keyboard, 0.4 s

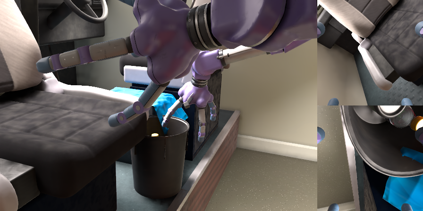R 134 448 1237, -12 94 32, -33 -34 88, 195, tips 0 -110 179, 110 0 179, 0 110 179, -109 0 179. L -95 83 535, -82 29 49, 52 2 85, 195, tips 0 110 179, 110 0 179, 0 -110 179, -110 0 179. Camera 713, 0 30 95, 100 -1 0

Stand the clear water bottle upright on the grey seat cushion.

R> a20 f14 w24 i5 q6 j4
